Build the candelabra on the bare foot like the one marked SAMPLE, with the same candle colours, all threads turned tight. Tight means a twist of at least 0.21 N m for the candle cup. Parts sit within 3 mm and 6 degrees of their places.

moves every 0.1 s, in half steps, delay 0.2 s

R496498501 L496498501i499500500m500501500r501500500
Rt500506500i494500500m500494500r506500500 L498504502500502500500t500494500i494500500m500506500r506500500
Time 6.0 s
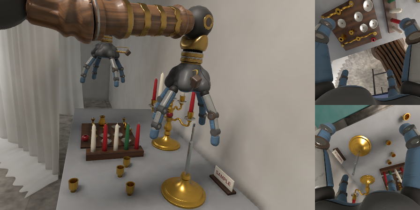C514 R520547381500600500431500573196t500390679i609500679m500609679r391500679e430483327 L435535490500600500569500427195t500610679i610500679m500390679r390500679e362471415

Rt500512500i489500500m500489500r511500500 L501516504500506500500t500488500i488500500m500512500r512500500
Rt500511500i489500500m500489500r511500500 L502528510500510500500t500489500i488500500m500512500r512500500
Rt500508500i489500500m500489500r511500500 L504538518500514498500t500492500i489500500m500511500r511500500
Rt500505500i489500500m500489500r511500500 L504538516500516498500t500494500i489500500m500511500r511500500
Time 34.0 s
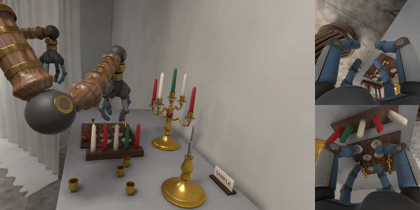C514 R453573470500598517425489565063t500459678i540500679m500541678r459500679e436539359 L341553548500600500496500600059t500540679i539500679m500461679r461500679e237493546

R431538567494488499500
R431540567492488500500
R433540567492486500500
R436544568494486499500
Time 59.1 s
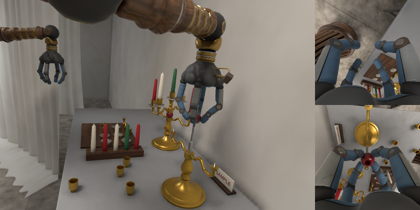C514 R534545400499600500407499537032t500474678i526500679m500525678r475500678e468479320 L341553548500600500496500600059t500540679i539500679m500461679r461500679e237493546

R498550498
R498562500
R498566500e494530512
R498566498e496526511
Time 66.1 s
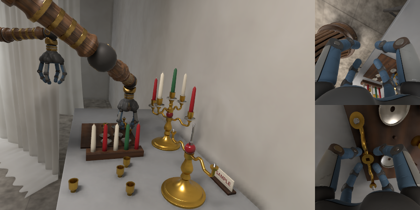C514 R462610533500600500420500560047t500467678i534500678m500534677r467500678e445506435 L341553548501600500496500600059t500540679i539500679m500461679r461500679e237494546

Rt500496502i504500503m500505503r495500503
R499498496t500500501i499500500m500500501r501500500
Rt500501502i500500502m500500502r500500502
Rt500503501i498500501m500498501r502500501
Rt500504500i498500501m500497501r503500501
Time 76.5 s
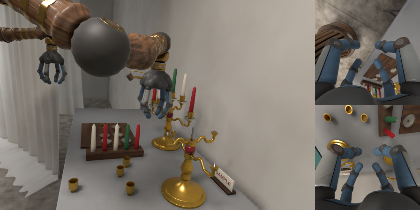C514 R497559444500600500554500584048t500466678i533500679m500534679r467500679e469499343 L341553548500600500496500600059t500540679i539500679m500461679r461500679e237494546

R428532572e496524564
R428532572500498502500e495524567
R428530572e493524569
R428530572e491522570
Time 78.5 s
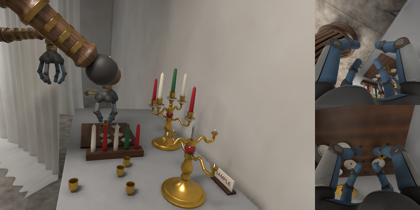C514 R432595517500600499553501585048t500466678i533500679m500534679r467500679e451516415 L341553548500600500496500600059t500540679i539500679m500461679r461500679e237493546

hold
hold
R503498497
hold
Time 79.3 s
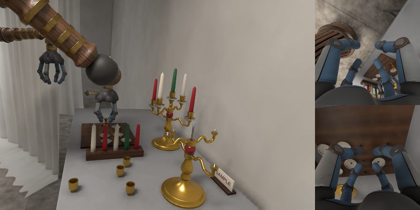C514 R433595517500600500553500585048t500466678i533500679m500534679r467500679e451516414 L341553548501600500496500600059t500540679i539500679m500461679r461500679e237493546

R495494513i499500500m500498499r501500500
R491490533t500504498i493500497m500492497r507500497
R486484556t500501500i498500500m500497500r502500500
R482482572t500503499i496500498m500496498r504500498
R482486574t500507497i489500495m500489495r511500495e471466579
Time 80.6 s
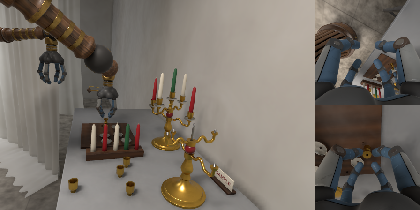C514 R428595540500600500553500585041t500469679i530500679m500530679r470500679e441508437 L341553548500600500496500600059t500540679i539500679m500461679r461500679e237494546

hold
R499516496
R499534494
R499538494
R501530496
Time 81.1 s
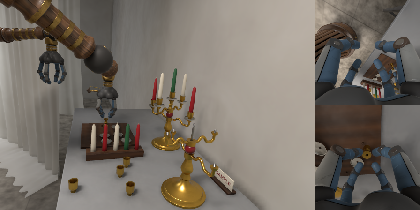C514 R428597540500600500553500585042t500469679i531500679m500531679r469500679e441509437 L341553548501600500496500600059t500540679i539500679m500461679r461500679e237494546

R501516496
hold
R500498498
hold
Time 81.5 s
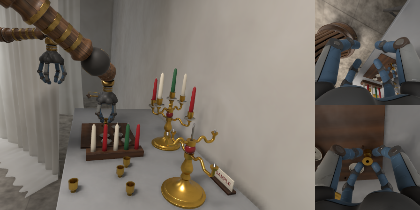C514 R428604539500600500553500585042t500469679i531500679m500531679r469500679e438511437 L341553548501600500496500600059t500540679i539500679m500461679r461500679e237494546

Rt500503500i497500500m500497500r503500500
Rt500505500i495500500m500495500r505500500
Ri494500500m500495500r506500500
R499498496500498500500t500505500i494500500m500495500r506500500
Rt500505500i494500500m500495500r506500500
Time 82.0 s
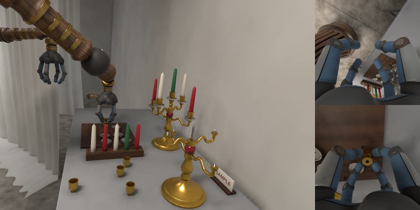C514 R428604539500600500553500585037t500472679i529500679m500529679r471500679e438511437 L341553548501600500496500600059t500540679i539500679m500461679r461500679e237494546

Rt500505500i494500500m500495500r506500500
Rt500505500i494500500m500495500r506500500
Rt500505500i494500499m500494500r506500499
Rt500505500i493500499m500494500r506500499
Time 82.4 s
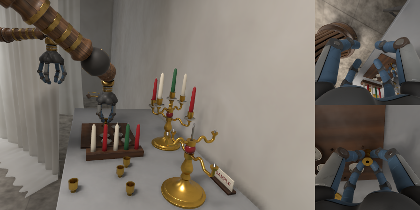C514 R428604539500600500552500585025t500478679i522500679m500523679r478500679e438511437 L341553548501600500496500600059t500540679i539500679m500461679r461500679e237494546

Rt500505500i498500499m500494499r502500499
Rt500503498i494500497m500495497r506500497
Rt500508495i486500492m500487492r514500492
R500494498500502500500t500513491i479500487m500480487r522500487
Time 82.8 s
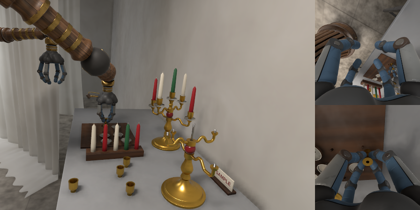C514 R428604539500600500552500585016t500483680i518500680m500518680r482500680e438511437 L341553548501600500496500600059t500540679i539500679m500461679r461500679e237494546

R500476498t500514491i478500486m500479486r522500486
R501456496t500513492m500479487
R512446483e527484486
R523442466e538486471
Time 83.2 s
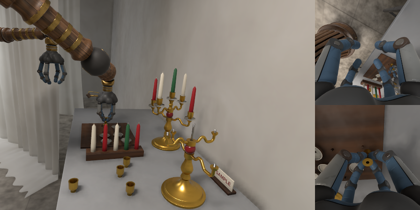C514 R428602539500600500553500585013t500484678i516501678m500516678r484500678e439511437 L341553548501600500496500600059t500540679i539500679m500461679r461500679e237494546

R541446446m501480488e546494450
R555454428e550500433
R561460418e549504425
R561464416e544502424
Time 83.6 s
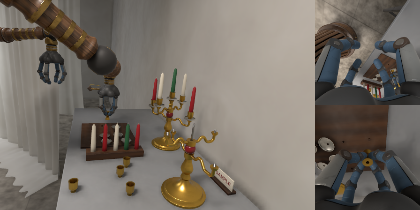C514 R433590533500600500553500585012t500484678i516501678m500516678r484500678e447509429 L341553548501600500496500600059t500540679i539500679m500461679r461500679e237493546

R561466416e540500425
R561466416e536498426
R561466418e533496427
R563466418i479499488r521501488e531492427
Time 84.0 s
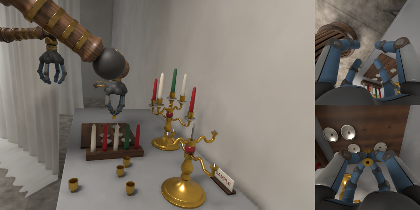C514 R446582515500600501553499585012t500484678i516501678m500516678r484500678e458510410 L341553548501600500496500600059t500540679i539500679m500461679r461500679e237494546

R563466416e526490426
R563466416e522490427
R563466418e520488428
R561466416e519486430
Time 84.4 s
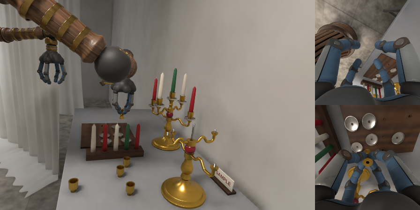C514 R460575497500600501553499585012t500484678i516500678m500516678r484500678e465509392 L341553548501600500496500600059t500540679i539500679m500461679r461500679e237493546

R561464418e517484430
R561464418e515482431
R561464418e512480434
R561464418e510480434
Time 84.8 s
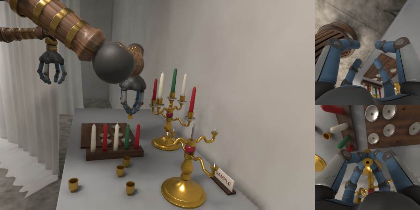C514 R473567479500600500553500585012t500484678i516500678m500516678r484500678e468507375 L341553548501600500496500600059t500540679i539500679m500461679r461500679e237493546

R561464418e508478437
R562464420e505478439
R560462421e503476442
R559462419e505468441
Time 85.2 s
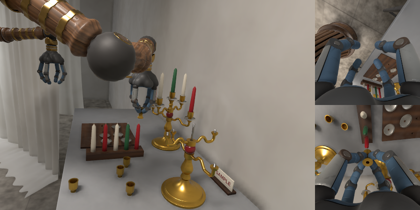C514 R487560461500600500553500585012t500484678i516500678m500516678r484500678e470503358 L341553548501600500496500600059t500540679i539500679m500461679r461500679e237494546

R559462419500500500500e514442437
R560462421i479499487r521502487e513440440
R559462419e504456448
R560462421e498468453
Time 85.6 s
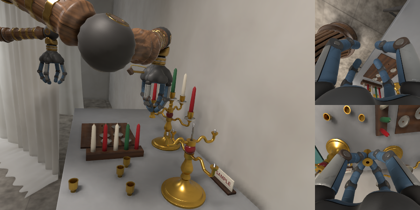C514 R501552443500600501552500585012t500484678i516500678m500516678r484500678e471495343 L341553548501600500496500600059t500540679i539500679m500461679r461500679e237493546

R558462421e496470458
R558462421e495472458
R560464421e496472464
R560464421e497470468
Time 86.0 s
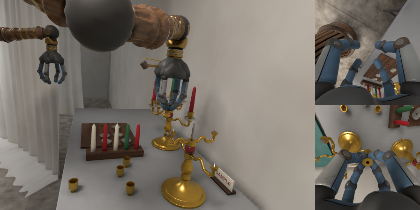C514 R514543425500600501552500585012t500485678i516500678m500516678r484500678e470486331 L341553548500600500496500600059t500540679i539500679m500461679r461500679e237493546

R556470422e495472470
R553476426e497476476
R537494446e497488486
R521510468
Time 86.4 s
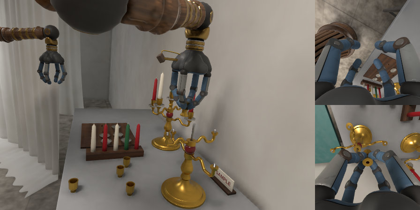C514 R528536408499600501552500585012t500485678i516500678m500516678r484500678e469480322 L341553548500600500496500600059t500540679i539500679m500461679r461500679e237493546

R508510488
R500502498
hold
hold
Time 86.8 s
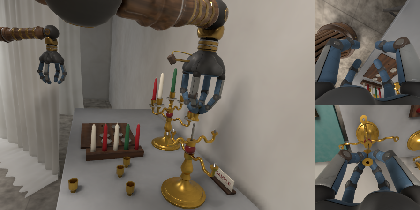C514 R534537400499600501552500585012t500485678i516500678m500516678r484500678e468479319 L341553547500600500496500600059t500540679i539500679m500461679r461500679e237493546

R498498498
R498498498
R496498499
hold
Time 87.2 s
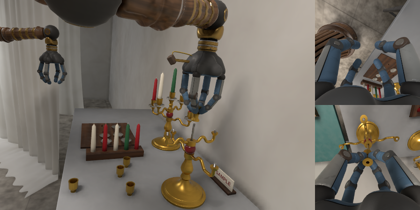C514 R534537399500600500553500585012t500485678i516500678m500516678r484500678e468479319 L341553548500600500496500600059t500540679i539500679m500461679r461500679e237493546

hold
hold
R497508503502500498500
R495518503503500497500
R494520501
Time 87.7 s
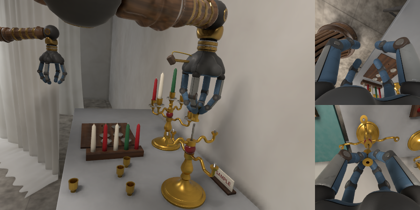C514 R534537399500600500553500585012t500485678i516500678m500516678r484500678e467480319 L341553548500600500496500600059t500540679i539500679m500461679r461500679e237493546

R498516500
hold
hold
R498498498
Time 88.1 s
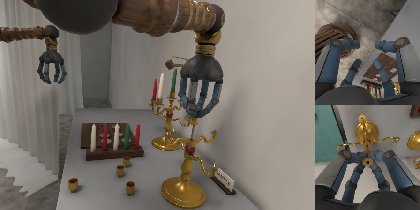C514 R533541400501600502553498585012t500485678i516500678m500516678r484500678e466482319 L341553548500600500496500600059t500540679i539500679m500461679r461500679e237493546

hold
R496496499
hold
R496496501
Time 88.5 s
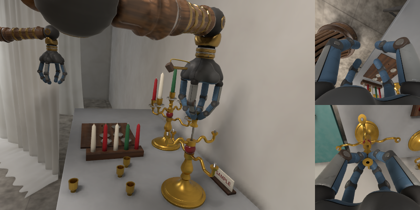C514 R533542400501600502553498585012t500485678i516500678m500516678r484500678e466483319 L341553548500600500496500600059t500540679i539500679m500461679r461500679e237493546

hold
hold
R496512501
R496530501
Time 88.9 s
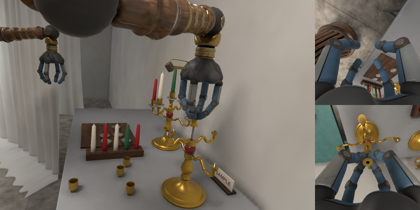C514 R533542400501600502553498585012t500485678i516500678m500516678r484500678e466483319 L341553548500600500496500600059t500540679i539500679m500461679r461500679e237493546

R496546499
R496552499e493524506
R496542501e495518505
R496526501e497510503
